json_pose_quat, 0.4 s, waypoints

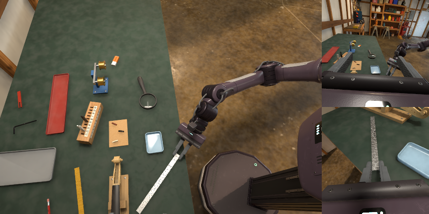R 483 80 15, 25 78 -57, 95 -31 0, 17. L 535 321 277, 31 -95 -7, -95 -31 1, 110. Base. Camera 503 279 774, 14 -44 -89, -95 -32 2
{"right": {"position": [0.483, 0.080, 0.015], "rotation": [0.272, -0.717, -0.520, -0.375], "gripper": 0.017}, "left": {"position": [0.535, 0.321, 0.277], "rotation": [0.405, 0.594, -0.426, 0.549], "gripper": 0.110}, "base": [0.000, 0.000, 0.000]}

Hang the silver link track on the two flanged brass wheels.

{"right": {"position": [0.484, 0.083, 0.024], "rotation": [0.273, -0.718, -0.521, -0.374], "gripper": 0.000}, "left": {"rotation": [0.405, 0.594, -0.427, 0.549]}}
